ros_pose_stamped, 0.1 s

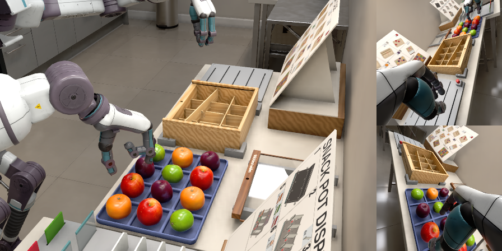R 775 -240 895, -1 0 -100, 71 70 -1, 43, tips 22 14 153, 21 102 154, 9 54 93. L 745 436 961, 0 0 -100, -70 71 0, 16, tips 22 -40 153, 34 -76 155, 9 -76 154. Base. Camera 1154 -966 1459, -27 82 -50, 95 31 -1
right_pose: {position: {x: 0.7751, y: -0.2404, z: 0.8954}, orientation: {x: -0.384, y: -0.923, z: 0.001, w: 0.004}}
right_gripper: {position: 0.0431}
right_thumb: {thumb_x: 0.0216, thumb_y: 0.0145, thumb_z: 0.1532}
right_index: {index_x: 0.0213, index_y: 0.1017, index_z: 0.1544}
right_middle: {middle_x: 0.0087, middle_y: 0.0542, middle_z: 0.0929}
left_pose: {position: {x: 0.7455, y: 0.4355, z: 0.9605}, orientation: {x: 0.381, y: -0.925, z: 0.002, w: 0.001}}
left_gripper: {position: 0.0156}
left_thumb: {thumb_x: 0.0216, thumb_y: -0.0401, thumb_z: 0.1529}
left_index: {index_x: 0.0338, index_y: -0.0759, index_z: 0.1547}
left_middle: {middle_x: 0.0090, middle_y: -0.0763, middle_z: 0.1545}
base: {forward: 0.0000, left: 0.0000, turn_left: 0.000}

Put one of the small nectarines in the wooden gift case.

right_pose: {position: {x: 0.7742, y: -0.2408, z: 0.8845}, orientation: {x: -0.384, y: -0.923, z: 0.001, w: 0.004}}
right_gripper: {position: 0.0430}
right_thumb: {thumb_x: 0.0215, thumb_y: 0.0141, thumb_z: 0.1532}
right_index: {index_x: 0.0213, index_y: 0.1016, index_z: 0.1541}
right_middle: {middle_x: 0.0087, middle_y: 0.0542, middle_z: 0.0928}
left_pose: {position: {x: 0.7454, y: 0.4353, z: 0.9606}, orientation: {x: 0.381, y: -0.924, z: 0.002, w: 0.001}}
left_thumb: {thumb_x: 0.0216, thumb_y: -0.0402, thumb_z: 0.1529}
left_index: {index_x: 0.0338, index_y: -0.0758, index_z: 0.1547}
left_middle: {middle_x: 0.0095, middle_y: -0.0769, middle_z: 0.1545}
base: {forward: -0.0001, left: 0.0000, turn_left: 0.000}
